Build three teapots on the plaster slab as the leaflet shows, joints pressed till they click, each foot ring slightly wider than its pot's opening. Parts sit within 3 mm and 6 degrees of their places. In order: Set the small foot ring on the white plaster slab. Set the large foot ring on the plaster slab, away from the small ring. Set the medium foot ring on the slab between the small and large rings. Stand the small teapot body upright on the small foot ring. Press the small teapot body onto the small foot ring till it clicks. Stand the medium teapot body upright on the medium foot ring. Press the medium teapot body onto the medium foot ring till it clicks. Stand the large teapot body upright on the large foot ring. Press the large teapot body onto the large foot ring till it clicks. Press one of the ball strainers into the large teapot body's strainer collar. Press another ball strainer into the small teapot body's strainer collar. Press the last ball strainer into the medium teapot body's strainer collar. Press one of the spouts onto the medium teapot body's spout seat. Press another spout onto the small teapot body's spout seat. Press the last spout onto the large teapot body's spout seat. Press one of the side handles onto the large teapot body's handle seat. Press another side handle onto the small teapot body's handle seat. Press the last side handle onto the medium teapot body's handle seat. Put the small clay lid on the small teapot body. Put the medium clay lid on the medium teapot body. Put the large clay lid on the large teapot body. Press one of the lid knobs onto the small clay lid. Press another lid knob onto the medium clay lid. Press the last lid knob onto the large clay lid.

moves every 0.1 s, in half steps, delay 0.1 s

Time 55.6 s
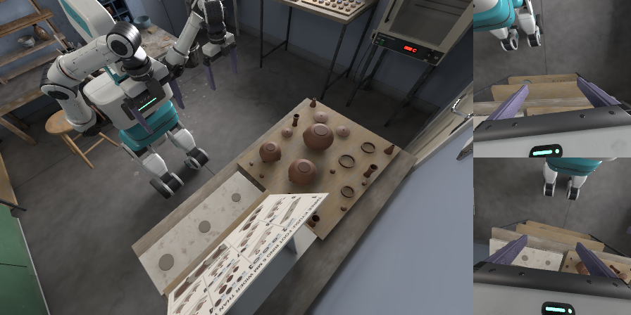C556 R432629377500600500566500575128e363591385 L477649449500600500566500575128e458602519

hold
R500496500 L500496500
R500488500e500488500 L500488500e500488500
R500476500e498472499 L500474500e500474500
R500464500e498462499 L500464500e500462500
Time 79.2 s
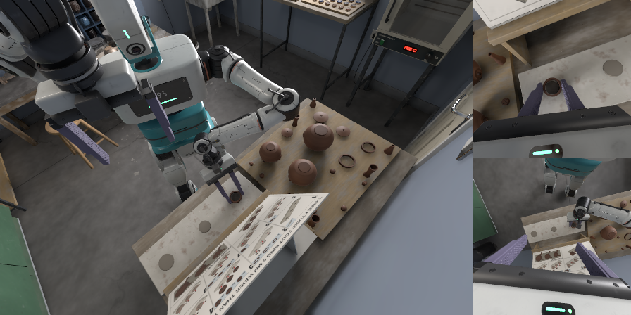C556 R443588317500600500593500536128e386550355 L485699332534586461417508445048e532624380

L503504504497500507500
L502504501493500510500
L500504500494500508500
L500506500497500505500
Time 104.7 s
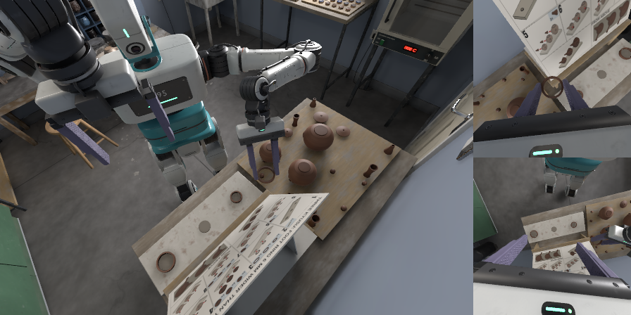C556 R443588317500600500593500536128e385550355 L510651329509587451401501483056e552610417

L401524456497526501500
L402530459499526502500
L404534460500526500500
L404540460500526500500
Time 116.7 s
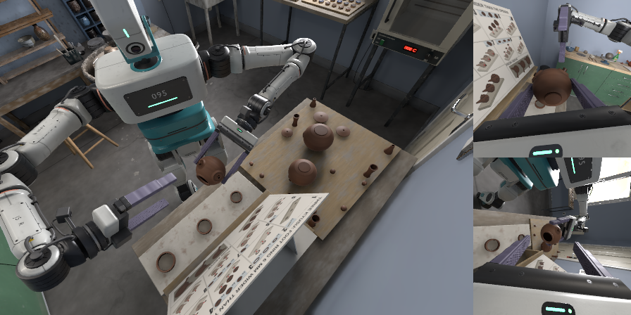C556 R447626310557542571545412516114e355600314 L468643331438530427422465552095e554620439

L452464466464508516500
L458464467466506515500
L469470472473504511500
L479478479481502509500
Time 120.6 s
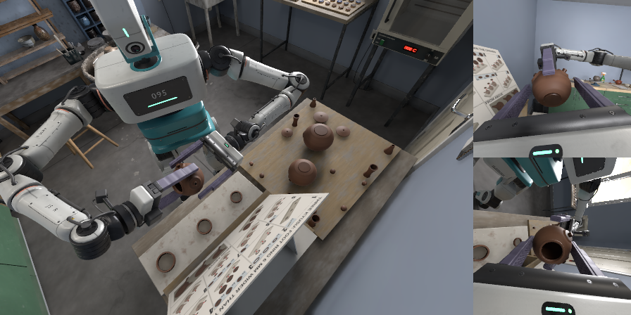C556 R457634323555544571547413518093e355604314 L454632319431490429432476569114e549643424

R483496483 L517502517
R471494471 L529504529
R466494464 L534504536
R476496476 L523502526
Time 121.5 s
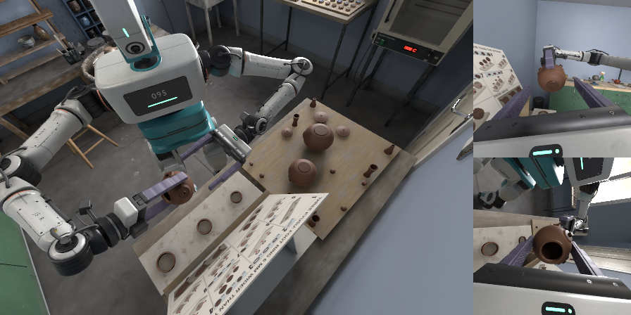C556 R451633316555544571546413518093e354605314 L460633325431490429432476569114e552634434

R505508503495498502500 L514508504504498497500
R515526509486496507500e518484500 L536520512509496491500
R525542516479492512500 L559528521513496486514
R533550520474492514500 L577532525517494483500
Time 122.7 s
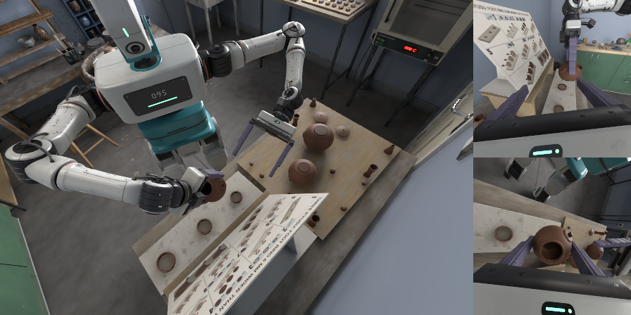C556 R470662327526586543558450564093e378594317 L504652341445535424416482552128e548616465

R541558521468490516500 L597540534521492479500
R539558520468490516500e583486539 L597542534520492481500
R536560517468490516500e584488546 L597542534520492481500
R533562513468490516500e581506544 L595542533521492479500
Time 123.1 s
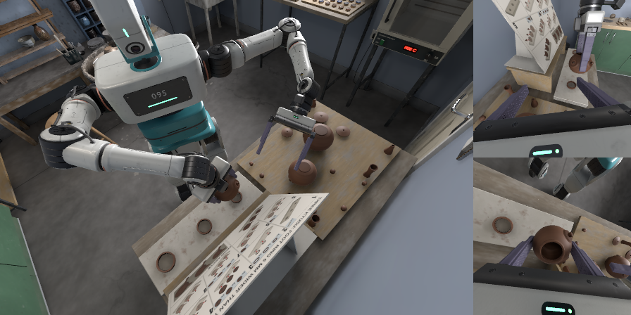C556 R479675332512597522557475578093e396591324 L526661349457554428411487543128e545615471

R530562512469490514500e571524537 L595546533521490479500
R519552507474492512500e550532525 L593552532519490478500
R508538502482494509500e531530514 L585556531518492480500
R503520499491496505500e511518505 L561552520517494483500
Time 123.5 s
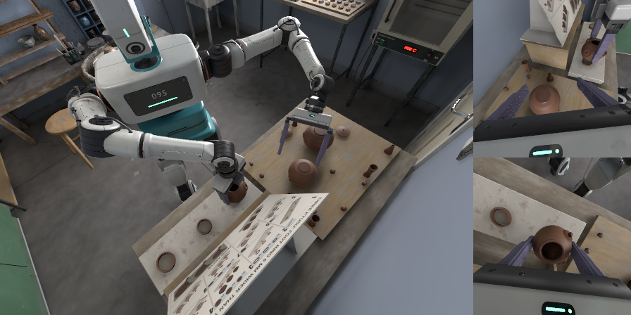C556 R484687334501600502553498585093e412595332 L546671356471570435407495536128e544614472

R500506500 L536544508512494488500
L514526502
L504508502502500496500
L500502500501500498500
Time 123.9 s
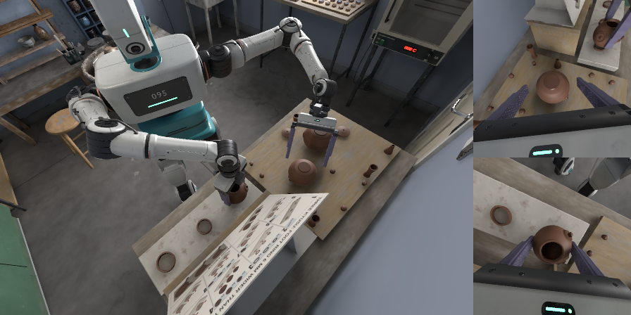C556 R484689334499600499552501585093e414597333 L553679358478576439406499533128e545614470

L500500500
R500500500501500498500
R500504500508500493500
R500510500516502490500
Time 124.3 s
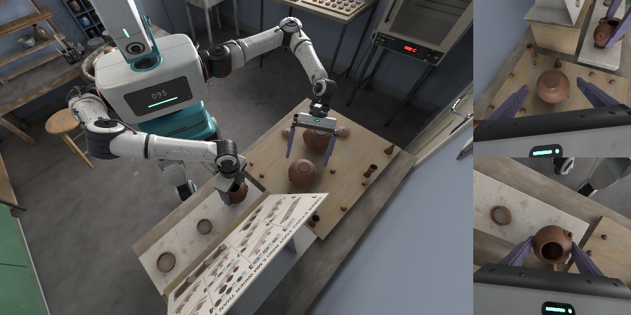C556 R484689334500600500552500585093e413597332 L553679358479577439406500533128e545614470

R500512500515502492500
R500510500507500494500
R500506500
R498504499
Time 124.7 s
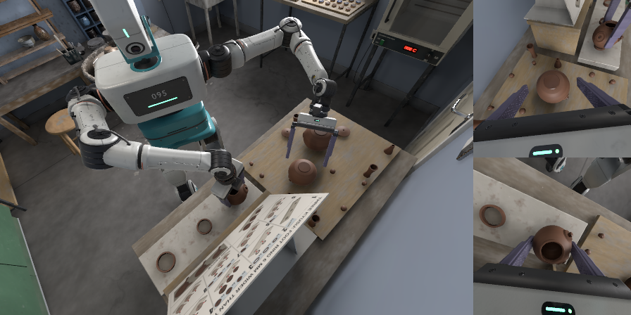C556 R484692334506599509552490585093e409601328 L553679358479577439406500533128e545614470

R499504497499500502500
R499502497496500503500
R500502500493500506500
R501502503490500507500
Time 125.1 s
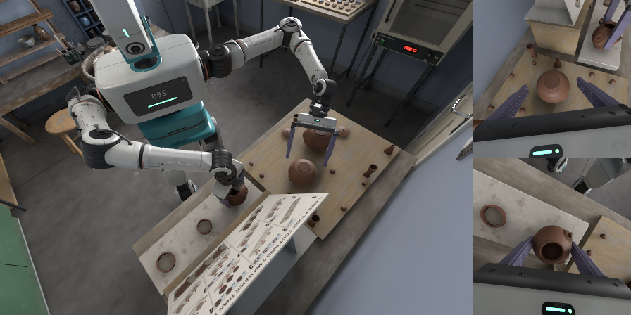C556 R484693333505600507552492585093e410601329 L553679358479577439406500533128e545614470

R501504503489500506500
R501504503491500505500
hold
R500504500499500502500
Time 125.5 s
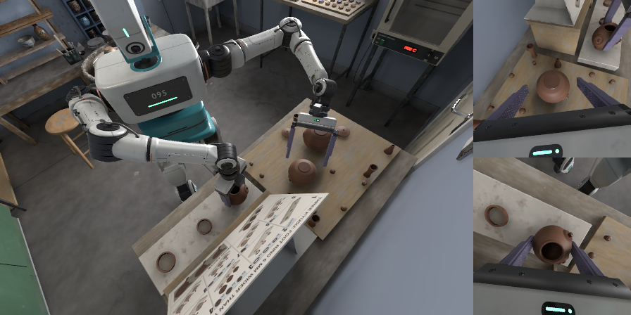C556 R484693334500600499553501585093e413600332 L553679358479577439406500533128e545614470

hold
hold
R500502500
R500500500500500500513
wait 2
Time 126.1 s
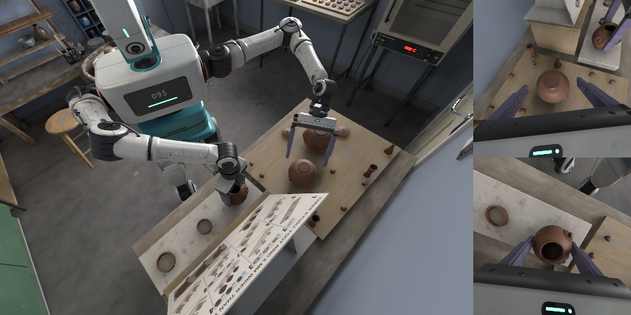C556 R484693334500600499553501585093e414599332 L553679358479577439406500533128e545614470

hold
hold
hold
R500482500
R500462500
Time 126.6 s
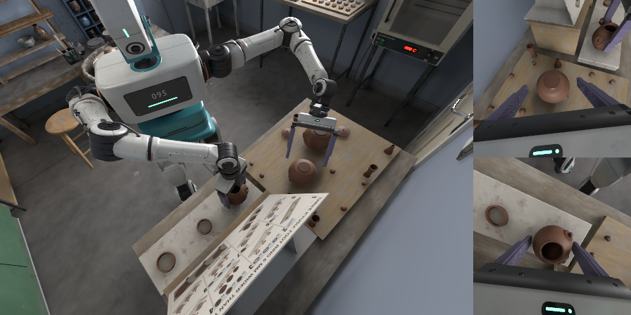C556 R484693334500600499553501585106e414599332 L553679358479577439406500533128e545614470

R500448500
R500442500500500500460
R500448500500500500460
R502462501500500500460
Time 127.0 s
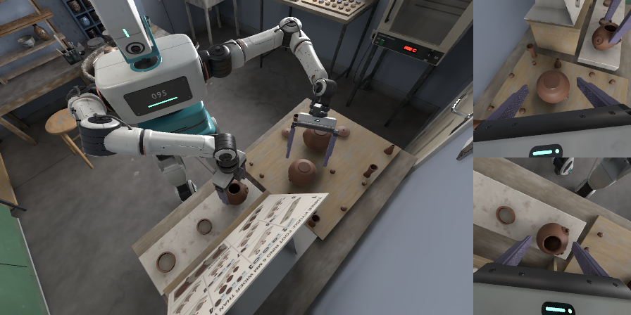C556 R484681334500600499553501585106e412594333 L553679358479576439406500533128e545614470

R500480500
R500494500500500500460
R500500500500500500477
R500500500500500500478
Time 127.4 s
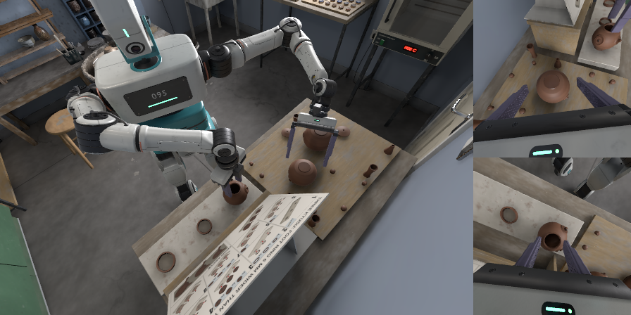C556 R484678334500600498553501585051e411592333 L553679358479577439406500533128e545614470

hold
R500502500
R500508500
R500512500
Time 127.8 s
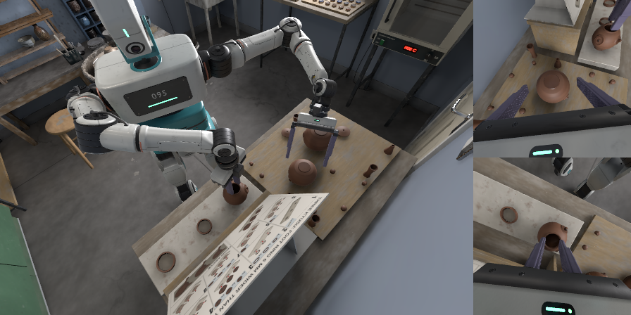C556 R484678334500600498553501585036e411592333 L553679358479577439406500533128e545614470

R500514500
R500512500
hold
R500506500
hold
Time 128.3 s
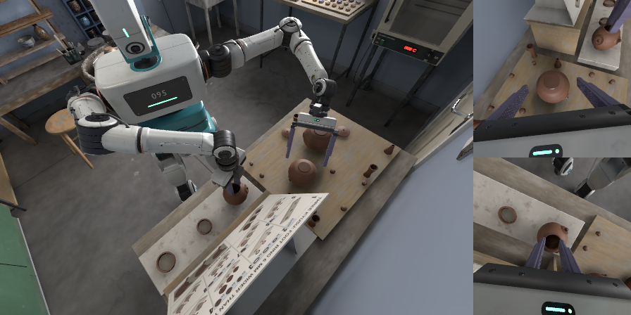C556 R484680334500600499553501585036e412593333 L553679358479576439406500533128e545614470

hold
R500518500
R500530500
R501538498
R501546498
R501548498
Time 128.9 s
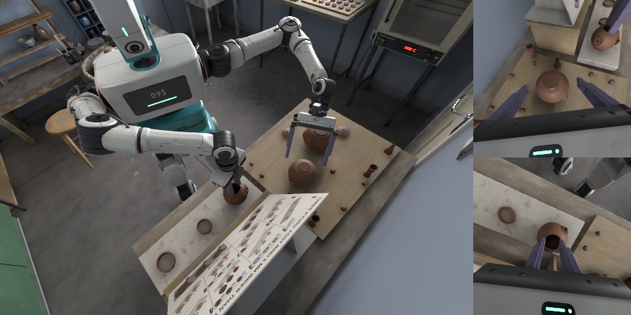C556 R484680334501600499553500585036e412594333 L553679359479576439406500533128e545614470

R500546500
R500536500
R501524498
R501514498
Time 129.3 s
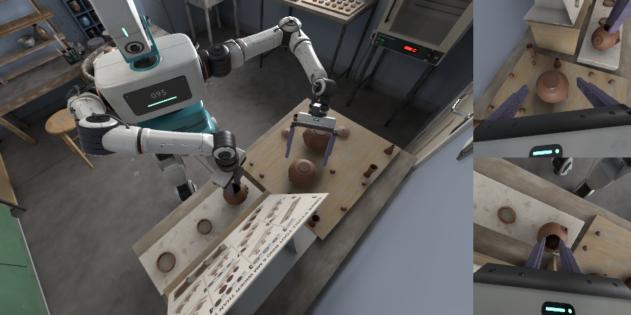C556 R485680334500600499553500585036e412594333 L553679358479576439406500533128e545614470

R501508498
R501506498
hold
hold
L498524490
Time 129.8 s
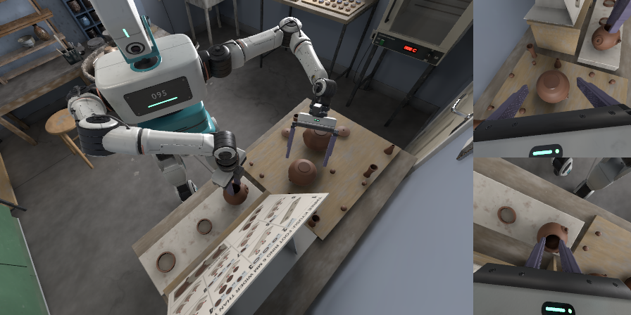C556 R485680334500600499553501585036e412594332 L553679358479576439406500533128e545614470

L497546483
L495554482
L495550482
L496544485
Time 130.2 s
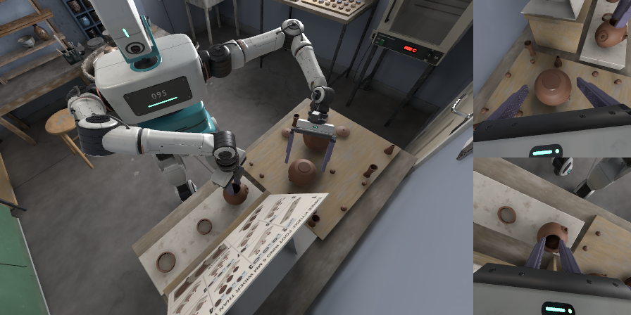C556 R485680334500600499553501585036e412594332 L552686355479576439406500533128e547615466

L497536488
L497526492
L498516495
L499510497
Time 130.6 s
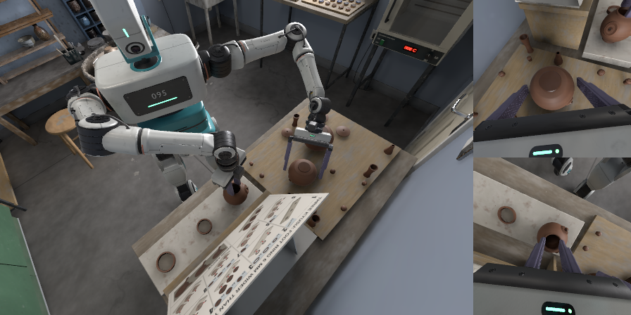C556 R485680334500600499553501585036e412594332 L551694353479576439406500533128e549616462

hold
hold
L500500500500500500460
L501500498500500500460
L503500499500500500460
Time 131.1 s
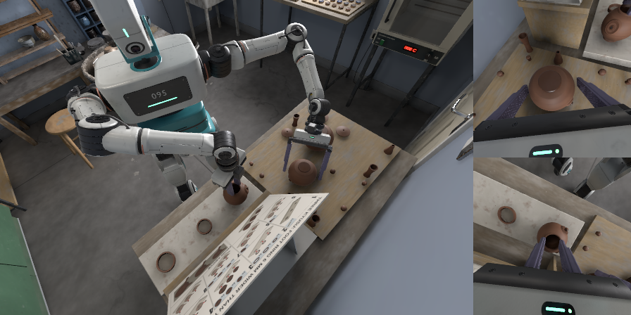C556 R485680334500600499553501585036e412594332 L551695353479576439406500533128e549617462

hold
L500502500500500500460
L500502500500500500490
L500502500502500501490
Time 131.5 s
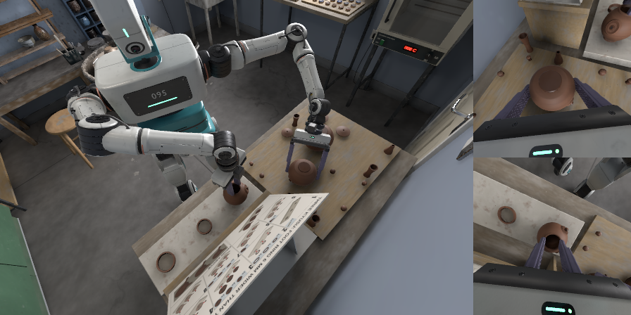C556 R485680334500600499553501585036e412594332 L551695352479576439406500533109e549617461

L500502500502500501490
L500502500500500500500
hold
hold
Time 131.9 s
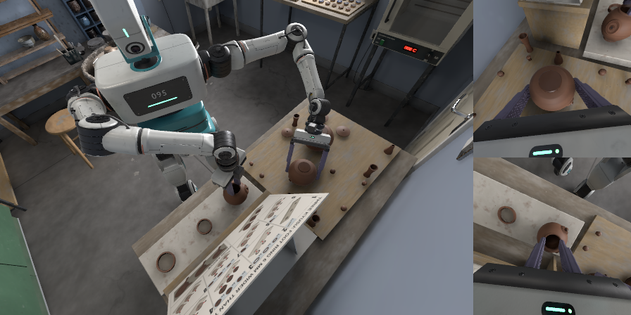C556 R485680334500600499553501585036e412594332 L551695353479577439406500533109e549617461

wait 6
R500494500 L501492498
R498482499500500500500 L499480497
R498470499 L499464497
R498464499500502500500 L498452499497500501500
R500460500506510496500 L495438497495500511500
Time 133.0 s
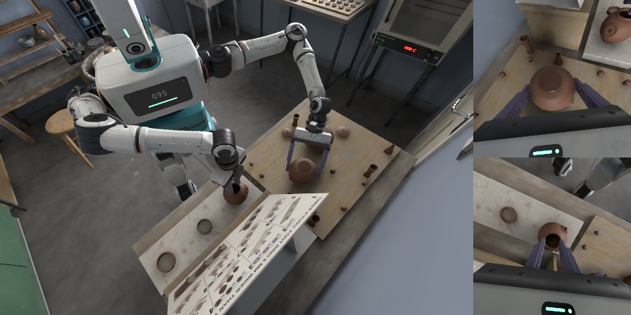C556 R484678334500600499553501585036e411592333 L551693352479577440406500533109e549616462

R499458497511518492540 L492428494491500520500
R494460495514524489540 L486426491487502527500
R494460495518528486540 L480426491485502533500
R492462494519530487540 L475426486484500534500
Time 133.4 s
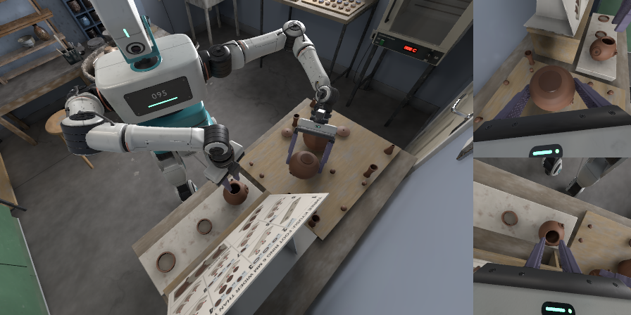C556 R484668333506600506562492578036e406589330 L549678351469570436407489534109e548615465

R491462491519530487540 L470428484484500534500
R490462489518530486540e446486479 L465430481487502533500
R488462488518530486540e442486482 L463432480487502533500
R488464488518530486527 L457436478484500534500
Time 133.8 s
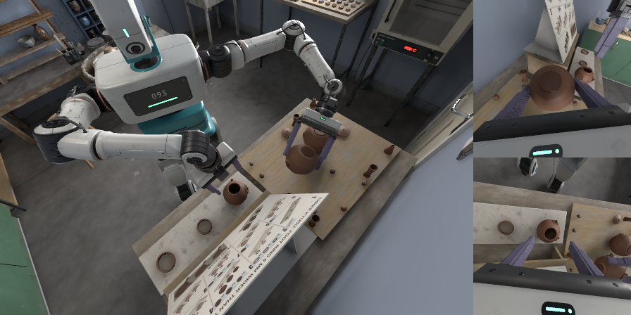C556 R482659331519597516576475559101e395586325 L543662348452552429412470537109e548615465

R486464487519530487500 L456440477484500534500
R487462485520530485500 L452442475486500535500
R485464484518530486500 L451444473486502535500
R485466484518530486500 L449448472485502533500
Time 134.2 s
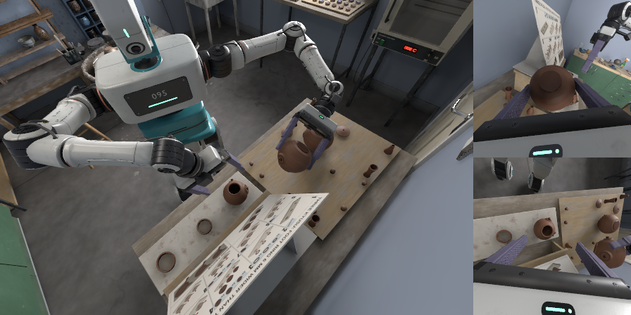C556 R479651328534591524584459536128e382586321 L534649343441529424423452541109e548616464

R488464483518530486500 L446452473485500533500
R486464482518530486500 L445456472486500535500
R484464482519530487500 L443458471486502535500
R484464482519528487500e445498501 L444460469484502534500
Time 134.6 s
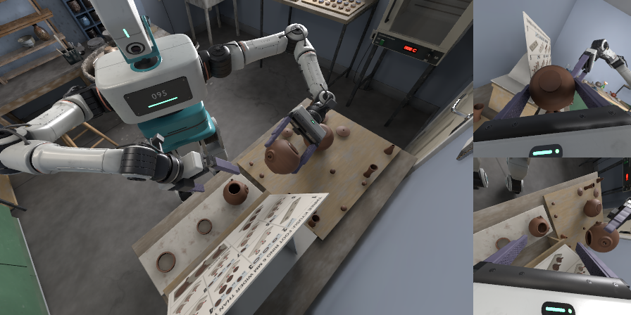C556 R476643325549583526584447510128e369586319 L522638336437505423437439548109e550617460

R485464480518528486500 L444466469486500535500
R485466480518530486500 L443470471486500535500
R482466481518530484500 L444474469487502533500e513514444
R483464479518530486500 L442478468485502533500e511516434
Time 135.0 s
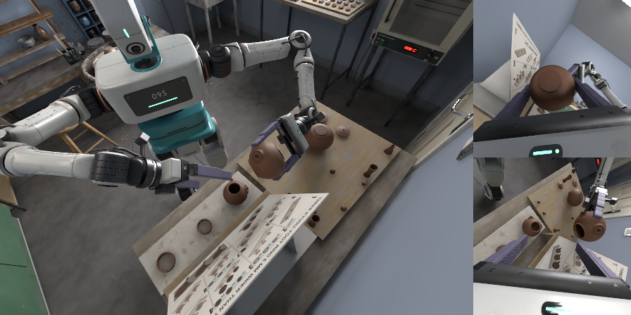C556 R473635320563574524578439483128e357586319 L509631330438479424455431556109e552619452

R484464477518530486500 L442478468484500534500e507526428
R483466479518530486500 L444486469486500535500e502534424
R482468478518528486500 L446492468487500533500
R484472482514522489500 L446498468487500533500
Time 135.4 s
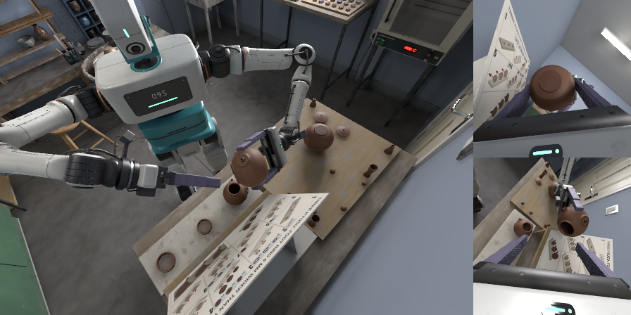C556 R469628315575563517564435458128e345586321 L497627323446456429474428565109e554625436

R491480487511516492500 L446502468487500533500
R496490494506508496500 L447508471486500535500
L451512473485500533500
L459514479488502525500
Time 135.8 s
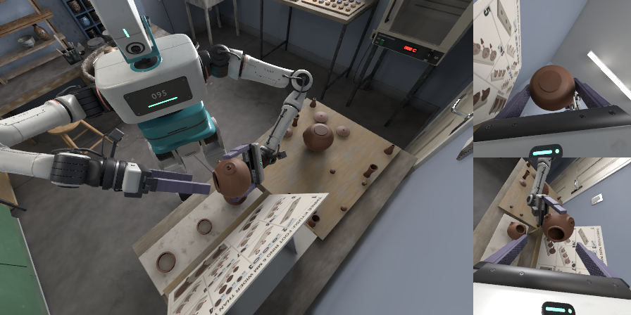C556 R467623312581557512554436445128e339586323 L485628316460436435492431572109e549639417

L471512486493502519500
L485504493
L496500498499500502500e496500489
hold
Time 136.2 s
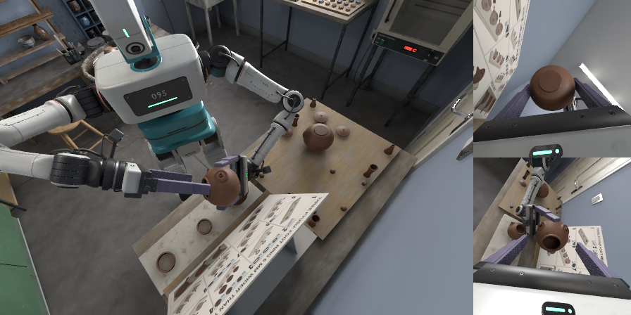C556 R467623312581557512554436445128e340586323 L479630312470426439503436577109e542649407

hold
hold
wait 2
L499496502
hold
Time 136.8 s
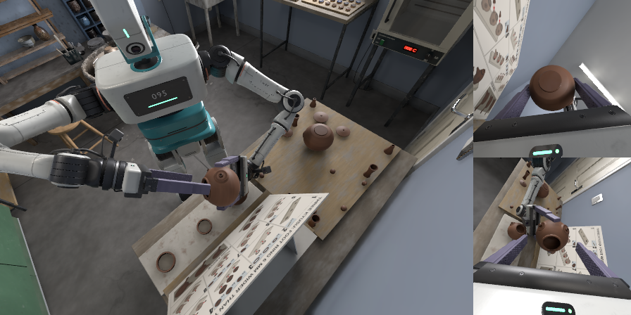C556 R467623312581557512554436445128e340586323 L479630312470427439502436577109e542648406

hold
hold
R521514503500502500500 L498498499
R540528508
R549534508501502498500
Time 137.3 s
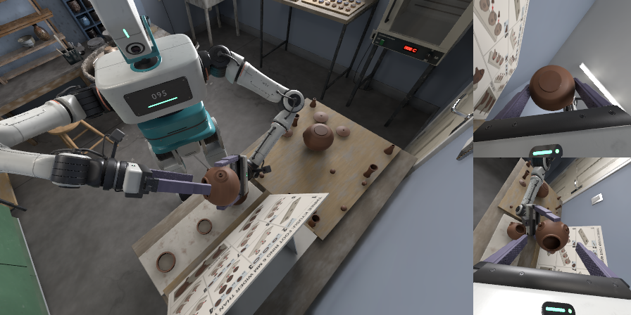C556 R469624313581557512554436445128e341586322 L479630313469427439502436577109e542648407

R546530506
R540526505e539496492
R533522504
R522516504
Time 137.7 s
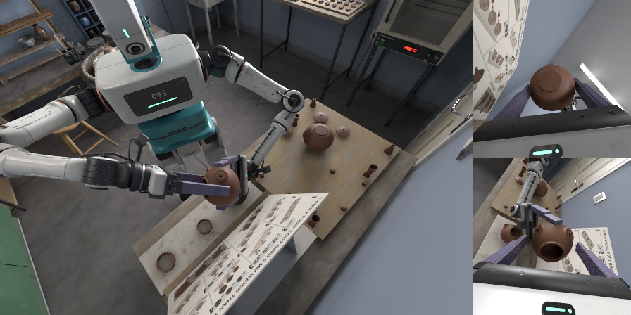C556 R479631314581557512553436444128e350586320 L479630312470427439502436577109e542648406

R514512502
hold
R502502501
R500500500500500500460
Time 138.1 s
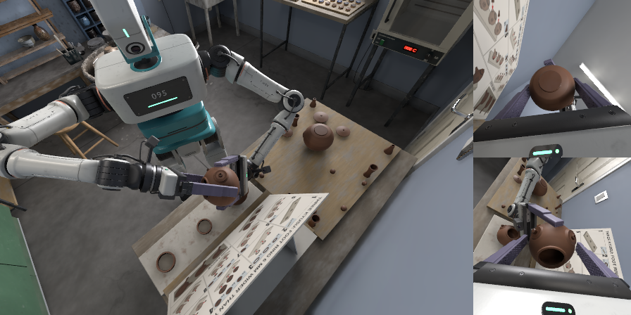C556 R482634315582557512553436444128e354586319 L479630312470427439502436577109e542648406

R499500502500500500460
R499500502500500500460
hold
R500500500500500500460
R500500500500500500460
